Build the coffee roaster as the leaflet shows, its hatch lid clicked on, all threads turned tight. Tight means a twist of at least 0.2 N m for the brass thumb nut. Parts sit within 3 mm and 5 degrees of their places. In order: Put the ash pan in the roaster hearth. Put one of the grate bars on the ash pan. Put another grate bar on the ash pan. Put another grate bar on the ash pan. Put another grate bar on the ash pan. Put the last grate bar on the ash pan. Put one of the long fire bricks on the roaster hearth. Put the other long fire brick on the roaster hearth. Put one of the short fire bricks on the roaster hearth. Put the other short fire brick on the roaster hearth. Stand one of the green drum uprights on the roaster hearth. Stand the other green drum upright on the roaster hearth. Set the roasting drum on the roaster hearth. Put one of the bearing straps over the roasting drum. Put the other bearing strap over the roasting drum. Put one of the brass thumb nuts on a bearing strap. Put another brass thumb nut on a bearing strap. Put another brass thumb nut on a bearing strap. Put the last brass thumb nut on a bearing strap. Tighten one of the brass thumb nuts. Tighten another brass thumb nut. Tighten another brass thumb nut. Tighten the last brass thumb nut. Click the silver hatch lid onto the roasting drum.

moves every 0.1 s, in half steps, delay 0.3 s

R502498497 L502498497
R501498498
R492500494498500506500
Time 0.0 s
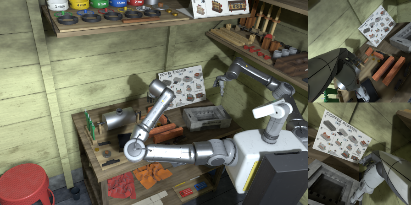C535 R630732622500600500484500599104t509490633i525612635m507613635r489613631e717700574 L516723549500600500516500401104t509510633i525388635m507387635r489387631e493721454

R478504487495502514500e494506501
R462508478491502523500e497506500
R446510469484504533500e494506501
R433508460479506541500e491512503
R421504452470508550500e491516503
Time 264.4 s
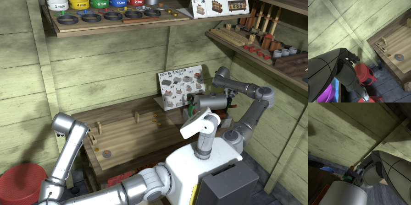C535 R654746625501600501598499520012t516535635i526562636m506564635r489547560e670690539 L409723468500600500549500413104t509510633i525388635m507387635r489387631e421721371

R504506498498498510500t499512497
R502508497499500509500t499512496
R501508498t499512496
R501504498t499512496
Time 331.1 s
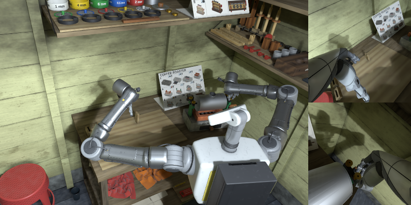C535 R655746619501600500573499568018t515530634i526565635m507564635r489547560e701686539 L482731552530595491522484404104t509510633i525388635m507387635r489387631e443728461

Rt500514496 L604502560484492489500e540482603
Rt500514496 L612498556483490493500e546468602
Rt500514496 L617494550482490497500e551458599
Rt500514496e495502504 L616490544483490503500e559450597
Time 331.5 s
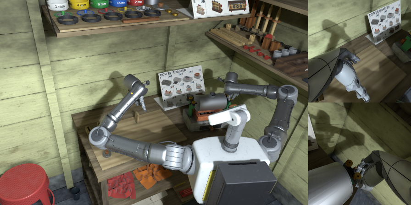C535 R655746619501600500573499568018t515530634i526565635m507564635r489547560e702686539 L502734565543588481524469408104t509510633i525388635m507387635r489387631e448728480

Rt500514496e494502505 L613488540486488510500e567440593
Rt500514496 L608486534488486514500e569428582
Rt500514496 L601482527490484518500e573422573
Rt500514496 L590478521495482521500e577418564
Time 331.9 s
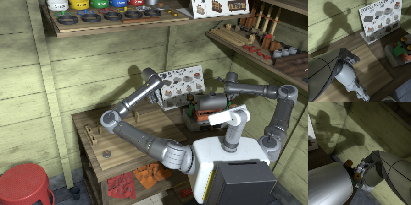C535 R655746619501600500573499568018t515530634i526565635m507564635r489547560e702686539 L527733576544585472531456416104t509510633i525388635m507387635r489387631e459719502

Rt500514496 L579478519500480524500e578414552
Rt500514496m500497499 L566476517503478527500e579412541
Rt500514497 L553472515506476526500e579414531
Rt500514497 L542470513509476526500e574418520
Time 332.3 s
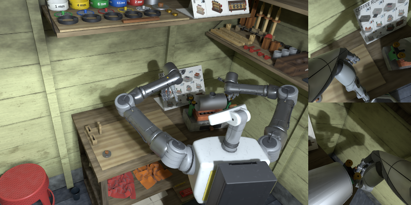C535 R656746619501600500573499568018t515530634i526565635m507564635r489547560e702686539 L550729582533590472551458425104t509510633i525388635m507387635r489387631e479697521

Rt500514497 L532468513512478525500e572420512
Rt500514497 L522466510514478525500e567428505
Rt500515496 L516466509514480522500e559440500
Rt500514496 L510466507513482519500e554446496
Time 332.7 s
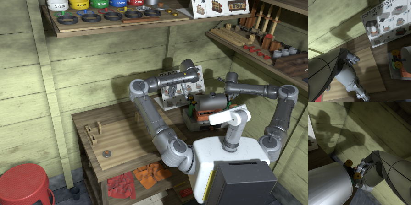C535 R656746619500600500573499568018t515530634i526565635m507564635r489547560e702685539 L559723586519597482570474434104t509510633i525388635m507387635r489387631e496678525

Rt500514496 L505468506513484516500e546454493
Rt500514496 L502472504512486514500e538464495
Rt500514497 L500478503510490510500e529474496
Rt500514497 L499484502507494507500e519484497
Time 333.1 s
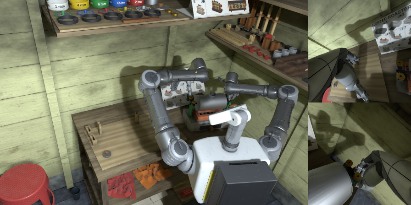C535 R656746619500600500573499568018t515530634i526565635m507564635r489547560e702686539 L561716589506600494582492443104t509510633i525388635m507387635r489387631e507665523

Rt500514497 L497490500505496503500e513494499
Rt500515496
Rt500515496
Rt500515496
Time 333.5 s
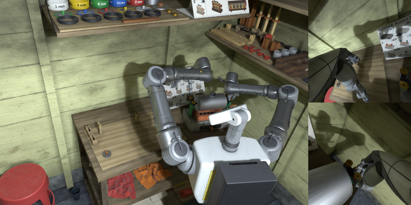C535 R656746619500600500573499568018t515530634i526565635m507564635r489547560e702686539 L561712590500600500585500448104t509510633i525388635m507387635r489387631e511660522

Rt500514496 L500500497
Rt500515496
Rt500514496
Rt500514496 L498498496
Rt500515496
Rt500515496
Rt500515496
Rt500515496
Rt500515496
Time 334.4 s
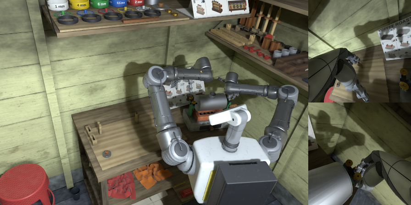C535 R656746619500600500573499568018t515531634i526565635m507564635r489547560e702686539 L561712590500600500585500448104t509510633i525388635m507387635r489387631e511660522

Rt500515496
Rt500515496 Lr499511501
Rt500515496 Lr499545493
Rt500515496 Li501500500r500564468
Rt500515496 Lr501555443
Rt500515496 Lr502526449
Rt500515496
Rt500515496
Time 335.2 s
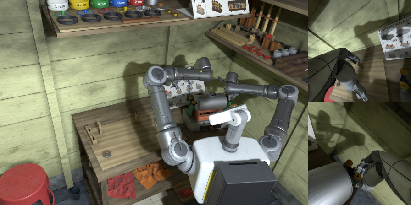C535 R656746619500600500573499568018t515531634i526565635m507564635r489547560e702686539 L561712590500600500585500448104t509510633i526388635m507387635r488452601e511660522

R498498499t500515496 Lr500500497
Rt500515496
Rt500515496
Rt500515496
Rt500515496m500496499
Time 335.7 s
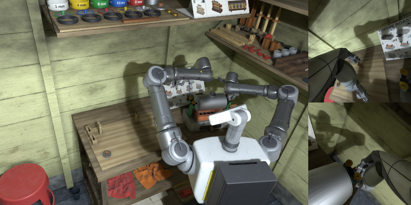C535 R656746619500600500573500568018t515530634i526565635m507564636r489547560e702686539 L561712590500600500585500448104t509510633i526388635m507387635r489457571e511660522

Rt500515496
Rt500515496
Rt500515496
Rt500515496
Rt500510498i499494499m500498499 L498500499t501496501i500503501m500502500
Rt500502500i500499500m500499500 L503502502t501492501i500507501m500506500e510498502
R498496499t500499500i500501500m500501500 L505502506t502490500i500510500m500509500e518494503
R498488499500496500500 L507502507t502489500i500510500m500511500e520494502
R499482502500490500500t500500499i500501500m500501500 L507502507t502490500i500509499m500511500e520494502
R498480503500480500500t500500499i500501500m500501500 L505502506t502490500i500509500m500511500
R497484505500472500500t500498500i500504500m500504500 L507502507t502490500i500510500m500511500
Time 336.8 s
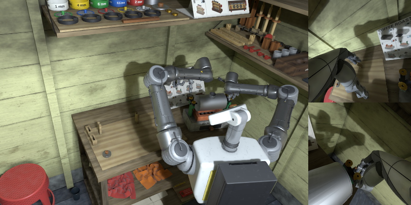C535 R656746619500600500573500568020t515529634i526566636m507565636r489547560e702685539 L562713591500600500585500448092t510502634i526395636m506393635r489457571e513659522

R495492507500462500500t499495500i500508499m500509499r500498504 L509504509t502490500i500511500m500511500
R494494508500456500500t499497501i500507500r500497507 L509508511t502490500i500511500m500511500
R497494508502454501500t500499500r500497507 L511514515t502490500i500511500m500511500
R494496508502452501500t500502500m500502500r500499506 L514520515t501491500i500511500m500511500
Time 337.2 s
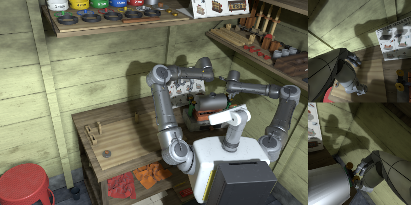C535 R655743621501600500563500578023t515528634i526567636m507566636r489547560e704685537 L564714593500600500585500448067t512490634i526407636m506407635r489457571e516658522

R496498509500454500500r500500504e518504488 L516522516t501492500i500505500m500505500
R494498508499454502500r500500503 L516522519t500498500i500505500m500505500
R494496508500454503500 L515522520t500498500i500502500
R496498509502454501500 L516524519t500498499i500503499m500503499
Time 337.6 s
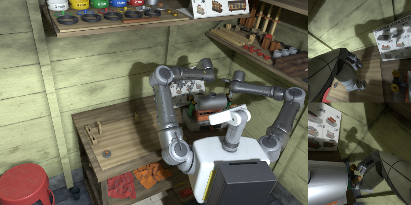C535 R655742623501600500528500596033t514526634i526574636m507575635r489544569e710686533 L568717597500600500585500448039t514477634i526422636m506422635r489457571e521661526

R496498509500454500500r500500501 L520526521t500501500i500501500m501500500
R494496508500454500500 L521528522t500501500m501500500
R494496508502454501500 L520530524t500495500i500503500m500503500r500500499
R496498509502454501500 L520530524t501487497i499506498m499506498r500500497
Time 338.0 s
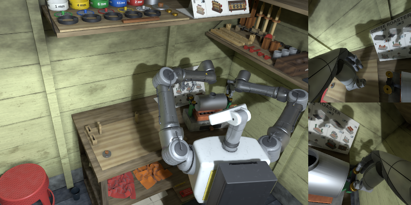C535 R654742626501600500493500600032t515527634i526574636m507575635r489544571e713688531 L572723602500600500585500448032t515474634i526426635m506426635r489457571e527666530

R496498509500454500500e488504511 L522532525t500499500i500499500m500499500r500500501
R494498508500454500500 L522536525r500500501
R494496508500456500500 L521538527
R495498507500458500500 L520538524
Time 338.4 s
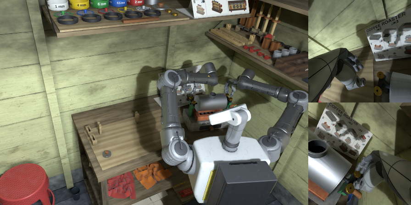C535 R653742629500600500459500591032t515527634i526574636m507575635r489544571e713689532 L577730608500600499585500448021t516467633i525430634m506429634r489457569e534672533

R495498507500462500500 L516540519
R495498504500470500500 L512534514
R496498499500484500500 L505518503e521514505
L500502497e512504501
